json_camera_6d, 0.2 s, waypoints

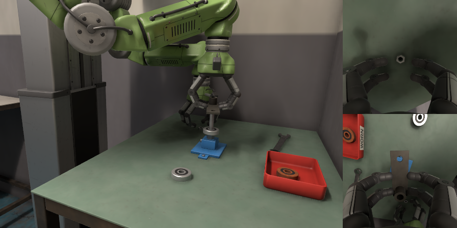R 110 -12 625, -3 97 24, -99 -6 13, 25, tips 19 -20 130, 18 21 130, -18 21 129, -18 -21 130. L 100 43 862, -3 97 24, -91 7 -41, 45, tips 18 30 130, 18 -31 131, -18 -30 131, -18 30 131. Base. Camera 260, 3 -97 -25
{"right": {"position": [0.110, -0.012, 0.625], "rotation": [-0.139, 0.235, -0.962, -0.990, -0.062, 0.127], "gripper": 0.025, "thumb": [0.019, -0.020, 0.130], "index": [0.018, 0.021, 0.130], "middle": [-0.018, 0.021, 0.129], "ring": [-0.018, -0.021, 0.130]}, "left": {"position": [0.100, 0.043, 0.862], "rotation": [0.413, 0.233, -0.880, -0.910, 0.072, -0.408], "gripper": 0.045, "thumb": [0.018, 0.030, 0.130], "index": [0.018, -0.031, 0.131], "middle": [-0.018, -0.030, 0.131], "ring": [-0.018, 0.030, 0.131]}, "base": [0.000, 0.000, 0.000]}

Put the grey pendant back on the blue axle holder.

{"right": {"position": [0.108, 0.027, 0.635], "rotation": [-0.138, 0.237, -0.962, -0.990, -0.066, 0.126], "gripper": 0.011, "thumb": [0.019, -0.007, 0.122], "index": [0.018, 0.000, 0.118], "middle": [-0.019, 0.000, 0.118], "ring": [-0.018, 0.001, 0.118]}, "left": {"position": [0.100, 0.057, 0.866], "rotation": [0.357, 0.245, -0.902, -0.934, 0.059, -0.353], "gripper": 0.015, "thumb": [0.018, 0.016, 0.130], "index": [0.018, -0.013, 0.131], "middle": [-0.018, -0.012, 0.131], "ring": [-0.018, 0.012, 0.131]}, "base": [0.001, 0.000, 0.000]}
